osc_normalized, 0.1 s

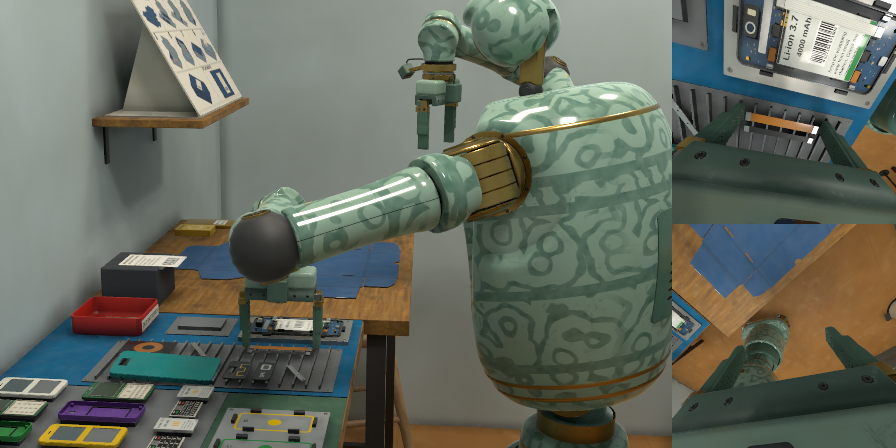R 394 -267 293, 0 0 -100, 0 -100 0, 110. L 424 241 20, 0 0 -100, -90 -44 0, 105. Base. Camera -394 1418 548, 51 -83 -23, -85 -52 1

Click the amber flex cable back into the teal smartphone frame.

[0.000, 0.000, 0.000, 0.000, 0.000, 0.000, -1.00, 0.000, 0.000, 0.000, 0.000, 0.000, 0.000, -0.90, 0.000, 0.000, 0.000]
